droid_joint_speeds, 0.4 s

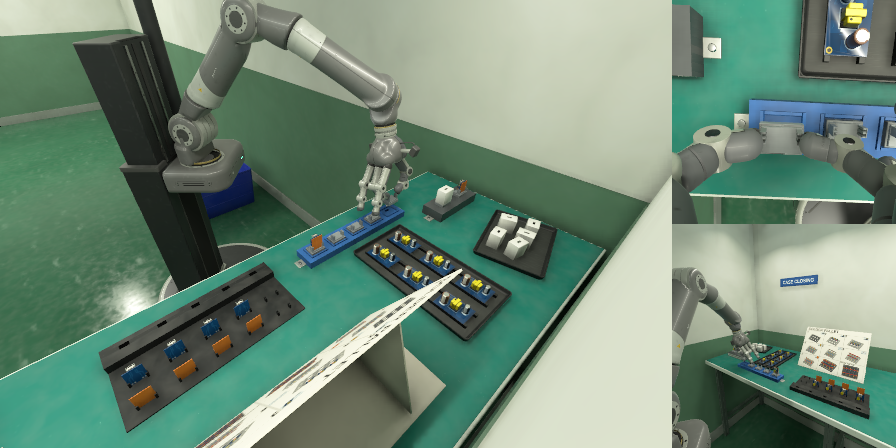R joints 12 33 -4 86 -23 56 114, 693 -213 82, 17 -20 -97, -77 -64 0, 28, tips 0 -29 158, 30 100 174, 0 23 160, -30 100 174. Torso joints 619. Base. Camera 530 -987 564, 0 80 -61, 100 0 0

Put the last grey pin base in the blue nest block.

[0.00, 0.02, 0.00, 0.01, 0.01, -0.03, 0.01, 0.91, 0.000, 0.000, 0.000, 0.000, 0.000, 0.000, 0.000, 0.000, 0.000, 0.000, 0.000, 0.000, 0.000, 0.000, 0.000, 0.000]
